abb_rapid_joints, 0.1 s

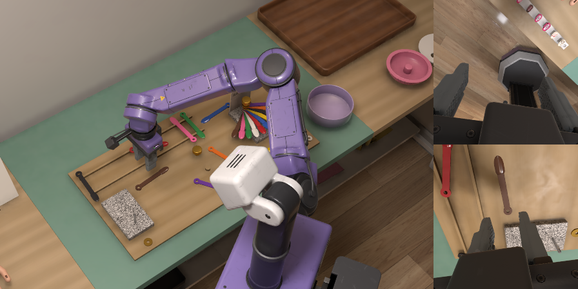R joints 138 60 28 107 84 81 -56, 475 -352 113, 0 0 -100, -90 43 0, 35. L joints 152 34 33 88 -11 -101 57, 520 266 326, 0 0 -100, 0 -100 0, 94. Torso joints 724. Base. Camera -49 624 1655, 19 -57 -80, -93 -37 4
T_ROB_R: MoveAbsJ [138.4,60.1,28.3,107.1,84.2,80.6,-56.1], vmax, fine, tool0;
T_ROB_R: g_MoveTo 34.9;
T_ROB_L: MoveAbsJ [151.7,33.9,33.2,88.1,-11.1,-101.2,57.3], vmax, fine, tool0;
T_ROB_L: g_MoveTo 94.0;
Set_torso [723.9];
Set_base [0.0,0.0,0.0];

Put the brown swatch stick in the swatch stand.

T_ROB_R: MoveAbsJ [129.4,59.1,29.1,105.7,83.3,72.1,-51.6], vmax, fine, tool0;
T_ROB_R: g_MoveTo 25.9;
Set_base [0.1,0.0,0.0];
